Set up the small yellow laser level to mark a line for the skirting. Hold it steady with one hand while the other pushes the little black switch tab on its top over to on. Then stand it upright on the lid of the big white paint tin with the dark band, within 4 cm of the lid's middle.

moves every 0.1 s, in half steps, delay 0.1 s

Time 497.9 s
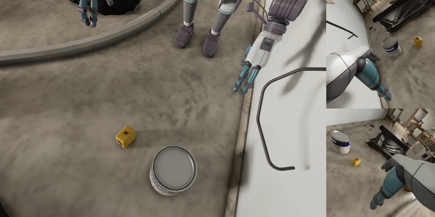C560 R449610416500600500466500406119t521486652i530630654m506630655e452521550 L586629365500600501534499594119t521513652i530370654m506370654e654547483

hold
R500502500 L500502500
R501510502e507512502 L501510502e497508503
R501520502e513524503 L500518503e495518504
R501528504e514534504 L500526503e497526503
R498532501e511538504 L500532500e497532503
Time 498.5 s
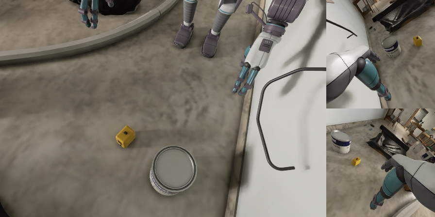C560 R450613416500600500466500406119t521486652i530630654m506630655e453524550 L587632365500600501534499594119t521513652i530370654m506370654e654548484

R501542502e511544501 L501542502e496538501
R502548499e513548500 L501548502e494540502
R500554500e516552497 L501554502e492540499
R500548500e512548498 L500550500500500500500e494540499
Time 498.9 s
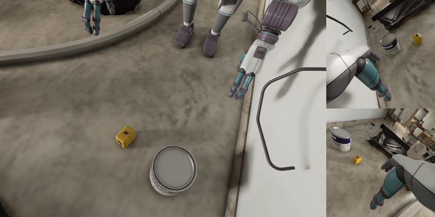C560 R450623416500600500466500406119t521486652i530630654m506630655e456536551 L587642366500600501534499594119t521513652i530370654m506370654e653558484

R501546502502500499500e510546499 L500546500e496540498
R500542500e507544499 L500542500e497540500
R500540500e506542501 L500540500e497540500
R500540500e506542501 L500540500e497540500
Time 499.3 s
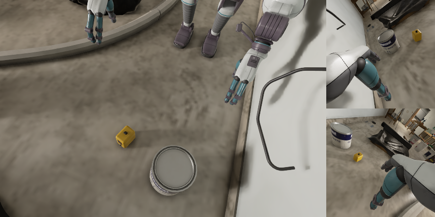C560 R450632417500600501466501406119t521486652i530630654m506630655e458543550 L587651366500600501534499594119t521513652i530370654m506370654e652564484

R500540500e506542501 L500540500e497540500
R500542500e506544501 L500542500e497540500
R500542500e503542500 L500542500e497542500
R500544500e504544499 L501544502e497542500
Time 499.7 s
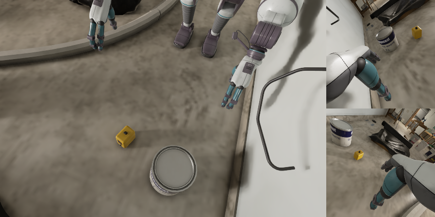C560 R450640417500600501466501406119t521486652i530630654m506630655e459552550 L587659366500600501534499594119t521513652i530370654m506370654e652573484

R500542500e506544501 L500542500e497542500
R500542500e504544502 L500542500502500499500e497542500
R500540500e503544500 L500540500e497544500
R500544500e503546500 L500542500500500500500e498544501
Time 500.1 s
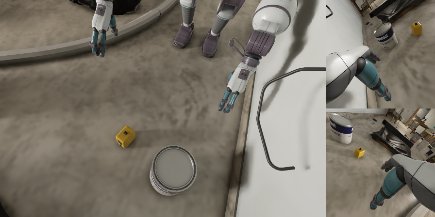C560 R450650417500600501466501406119t521486652i530630654m506630655e459561551 L587668366501600502534498594119t521513652i530370654m506370654e651582484

R500542500e503546500 L499542498e500544503
R500544500e503546500 L499544498e500544500
R500540500e503544500 L500540500e500544500
R500542500e503546500 L500542500e500544503
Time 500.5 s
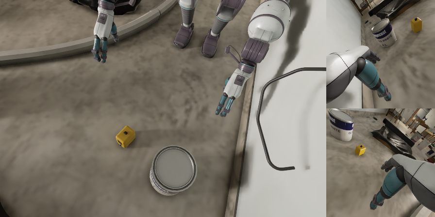C560 R450659417500600501466501406119t521486652i530630654m506630655e460571551 L587678366500600502534498594119t521513652i530370654m506370654e651591484

R500542500e503546500 L500542500e498544501
R502542499e503546500 L500542500e498544501
R499542498e503546500 L499542498e498544501
R499542498e504546499 L499542498e498544501
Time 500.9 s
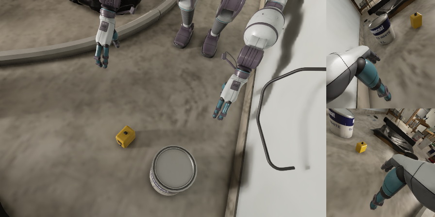C560 R450669417500600501466501406119t521486652i530630654m506630655e461583551 L587687366501600502534498594119t521513652i530370654m506370654e651603484

R499540498e506544501 L500540497e500542500
R499538498498500501500e504542502 L500538497e500540500
R500538500e504542502 L499536498e498540501
R502538499e506542501 L499538498e498540501
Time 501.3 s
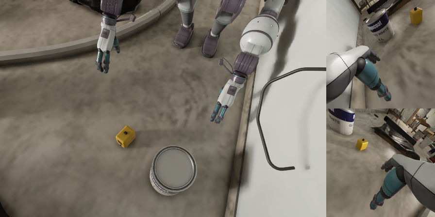C560 R450677416500600500466500406119t521486652i530630654m506630655e462592551 L587696365501600502534498594119t521513652i530370654m506370654e650612484

R500536497e506542501 L499536498498500501500e498538501
R499530498e506538501 L500530497e500536503
R500522500e504532502 L500522500e500530503
R502514499e506522501 L500514500e498518501
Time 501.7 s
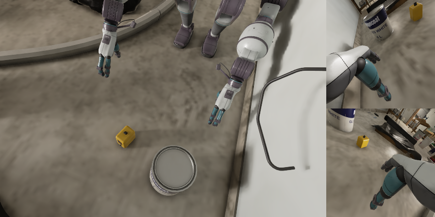C560 R449684416500600500466500406119t521486652i530630654m506630655e462598551 L586702365500600501534499594119t521513652i530370654m506370654e650618485

Re507510499 L500508500
hold
hold
hold
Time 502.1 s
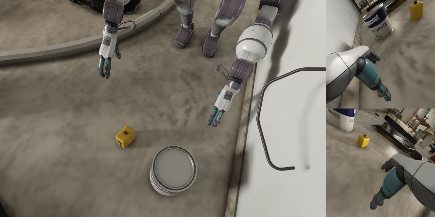C560 R450685416500600500466500406119t521486652i530630654m506630655e463601551 L586704365500600501534499594119t521513652i530370654m506370654e650620485

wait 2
Lt518490503i501493497m500497500
Lt556457498i503479490m500483497
Lt573420477i506462476m500467491
Lt552395452i506462473m500455481
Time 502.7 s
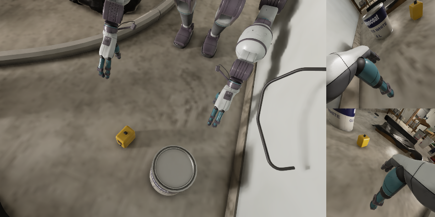C560 R450685416500600500466500406119t521486652i530630654m506630655e463601551 L586704365500600501534499594117t544502655i531365652m506365654e650620485

Lt504400442m501460476
Lt478434460i502487488m501478485
Lt479470481m500490491
Lt489494499i497507506m500505504
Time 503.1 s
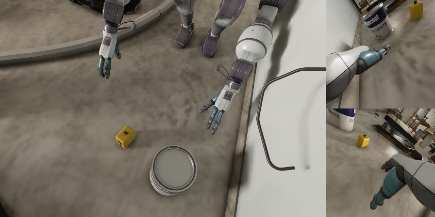C560 R450685416500600500466500406119t521486652i530630654m506630655e463601551 L586704365500600501534499594040t588384597i536330629m506315631e650620485

Lt495514511i490543527m499545524
Lt487532517i489583532m500605512
Lt473547511i493593518m502616468
Lt459555495i499572501m503580443
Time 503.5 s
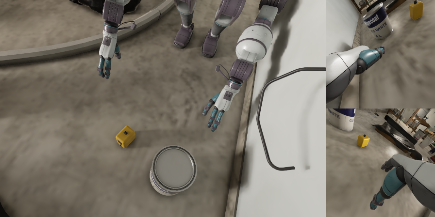C560 R450685416500600500466500406119t521486652i530630654m506630655e463601551 L586704365500600501534499594000t568396609i525387657m506392653e650620485

Lt467541491i501537495m503530455
Lt481523493i501515496m501506484
Lt493505496i501504499m500502492
R500502497t500501500i500499500m500499500 Lt498501498i500501500
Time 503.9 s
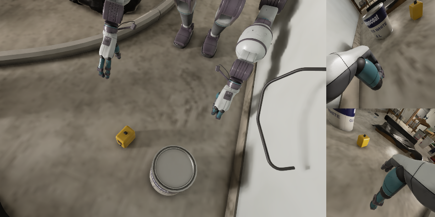C560 R450685416500600500466500406119t521486652i530630654m506630655e463601551 L586704365500600501534499594000t532444602i526439654m509445598e650620485

R504506476495502494500m500499500 Lt498501498
R506508451490506485500t500506502i500496501m500497500 Lt498501498i500502499
R506504422488508476500t500502501i500498501m500497500
R506498404485510473500
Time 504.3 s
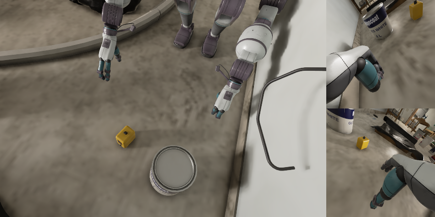C560 R451686411505600497464499407119t521488652i530628654m506629654e464603547 L586704365500600501534499594000t530446600i526439654m508445593e650620485

R505492394483510470500
R502490394482510469500m500499500
R500488393482510469500 Li500498501
R502488394483512470500
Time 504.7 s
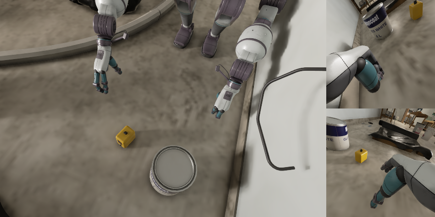C560 R453685389525596485458497410116t521490653i530626655m506627654e460609532 L586704365500600501534499594000t530447600i526441653m508445593e650620485

R505488394483512470500 Li500499500
R508492394482512469500
R506498396482512469500
R509502396483510470500
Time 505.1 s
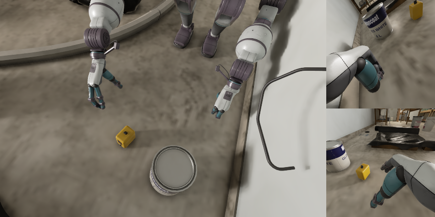C560 R455683366544585471450497414116t521490653i530626655m506626654e459613514 L586704365500600501534499594000t530446600i526441653m508445593e650620485

R515510396481510471500
R519518401483512473500
R523526421488510479500
R521528444491506486500
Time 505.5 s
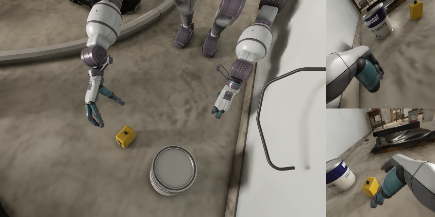C560 R458684343559569458443499418116t521490653i530626655m506626654e460615495 L586704365500600501534499594000t530447600i526441653m508445593e650620485

R513520471495504494500
L500500500
hold
R501502502
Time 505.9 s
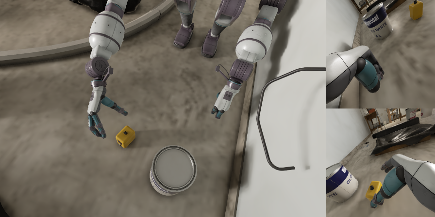C560 R461687335562563454441499420116t521490653i530626655m506626654e464617487 L586704365500600501534499594000t530447600i526441653m508445593e650620485

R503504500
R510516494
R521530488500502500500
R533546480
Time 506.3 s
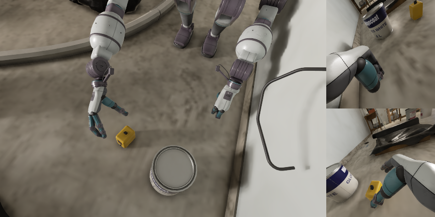C560 R463689334562563453440499420116t521490653i530626655m506626654e466618485 L586704365500600501534499594000t530447600i526441653m508445593e650620485

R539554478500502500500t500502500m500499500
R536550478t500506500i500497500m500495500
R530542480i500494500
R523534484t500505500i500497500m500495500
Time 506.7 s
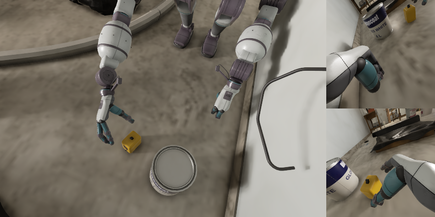C560 R470699331562563453439499420112t521492653i530625655m506625654e473620478 L586704365500600501534499594000t530447600i526441653m508445593e650620485

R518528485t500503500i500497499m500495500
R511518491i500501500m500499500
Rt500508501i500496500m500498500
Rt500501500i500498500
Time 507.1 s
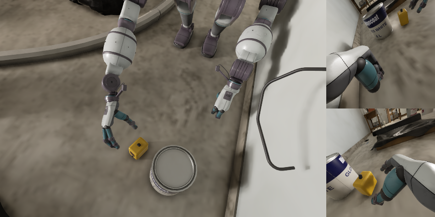C560 R474705328562563453439499420101t522497653i530620655m506619654e478621472 L586704365500600501534499594000t530447600i526441653m508445593e650620485

Rt500503500i500498500
R498498501t500495500i500501500m500501500
R488484507t500493500i500505500m500505500
R476466518t500491500i500507500m500508500
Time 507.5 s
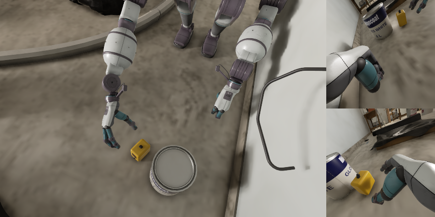C560 R474705328561563453439499421098t522500653i530619655m506618654e478621473 L586704365500600501534499594000t530447600i526441653m508445593e650620485

R465450527t500493500i500506500
R463442528500500500500
R470438523
R485440513500502497500t500499500
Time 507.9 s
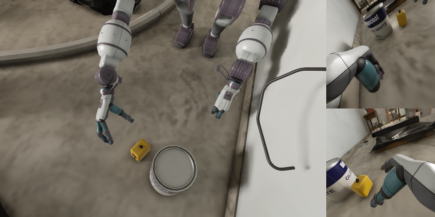C560 R466694333561564453439499421115t521491653i530626655m506626654e468618484 L586704365500600501534499594000t530447600i526441653m508445593e650620485

R515460487500504497500
R546486464499504498500 L500500500
R565498450499504498500
R564504449500506500500
